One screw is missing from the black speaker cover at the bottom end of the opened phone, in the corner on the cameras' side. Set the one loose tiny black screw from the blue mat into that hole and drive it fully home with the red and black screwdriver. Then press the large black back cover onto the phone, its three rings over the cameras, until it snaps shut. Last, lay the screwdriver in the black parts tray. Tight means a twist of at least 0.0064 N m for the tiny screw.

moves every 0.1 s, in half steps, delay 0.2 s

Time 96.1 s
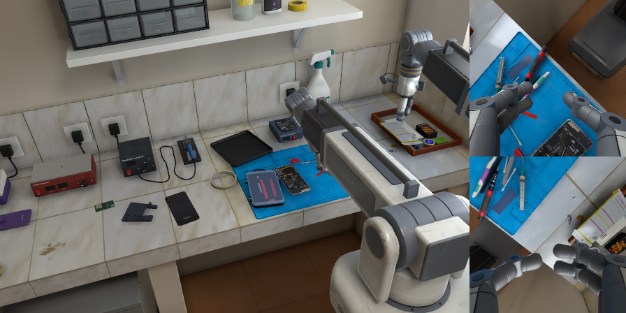C537 R621678536500600500548500588013t500485630i512514631m488514631e627621511 L564697503542591503449526418040t500529646i512472647m488472647e543640476

L544514513502528526500
L544514513504528527500
L544516513504526527500
L543514512502524526500
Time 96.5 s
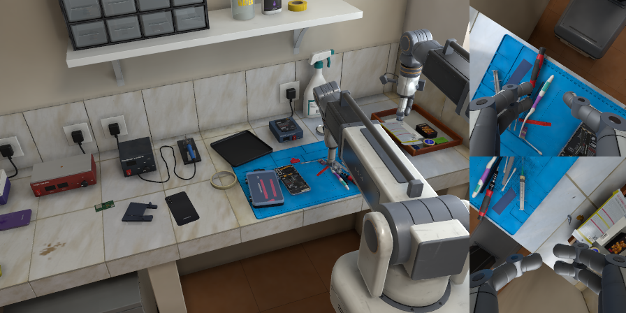C537 R621678536500600500548500588013t500485630i512514631m488514631e627621511 L573700506524597497429515431040t500529646i512472647m488472647e559640482

L539514510502524523500
L529510507503518517500
L519506503502512511500
L509500501
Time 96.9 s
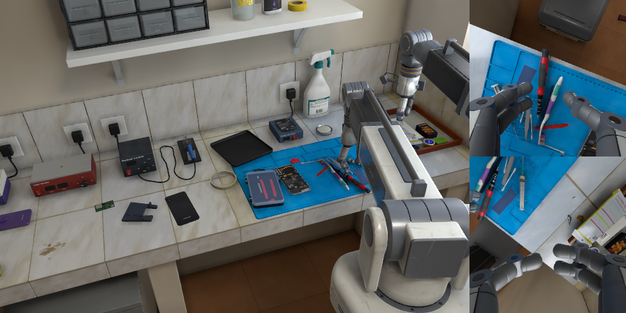C537 R621678536500600500548500588013t500485630i512514631m488514631e627621511 L580703508508600496418504443040t500529646i512472647m488472647e575641486

L503498499
hold
hold
hold
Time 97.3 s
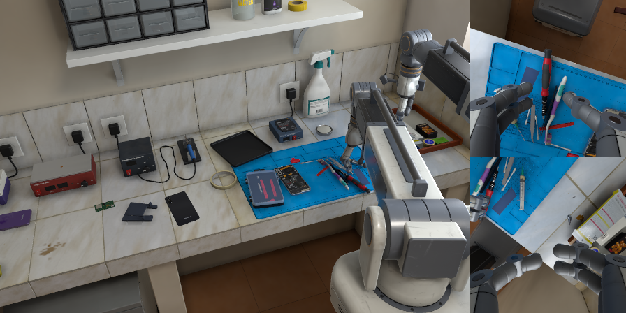C537 R621678536499600500548500588013t500485630i512514631m488514631e627621511 L583704509502600496415500448040t500529646i512472647m488472647e580642486

hold
R499496497 L498498496
hold
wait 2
R498498499 L503508499500502500500t500494500i500505500m500505500
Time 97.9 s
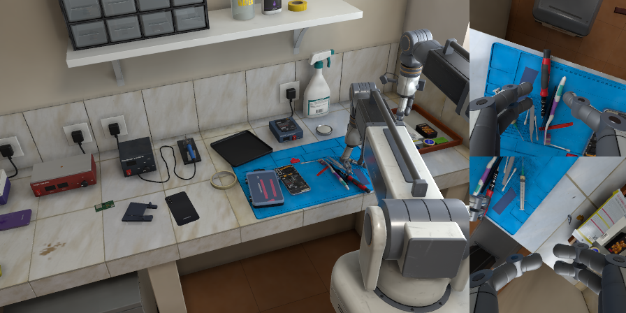C537 R621678536499600500548500588013t500485630i512514631m488514631e627621511 L582705509502600496415500448040t500529646i512472647m488472647e579642486

L506520499
L507536500500504500500i500505500m500505500
L507546500i500501500m500501500
L506544499t500493498i500505499m500505499
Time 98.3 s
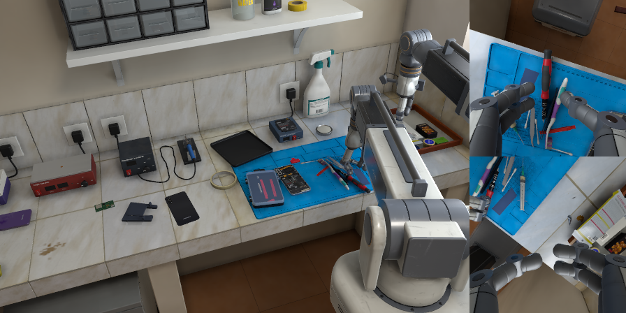C537 R620678536499600500548500588013t500485630i512514631m488514631e627621511 L583708509502600496414500449031t500524646i512476647m488476647e580644486

L504538498502502501500t500498500i500502500m500502500
L502532497t500493498i500505499m500505499
L501524498t500502500i500500501m500500501
L499512497
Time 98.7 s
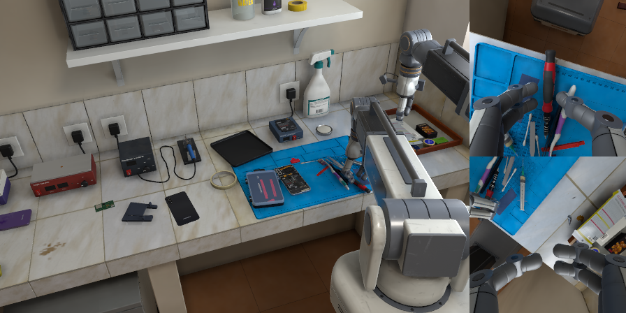C537 R620678536499600500548500588013t500485630i512514631m488514631e627621511 L584717509502600496413500450023t500520645i512479646m488479646e581652487

Lt500503501i500499500m500499500
L499500497i500499500m500499500
Lt500498501i500504500m500504500
Lt500496500
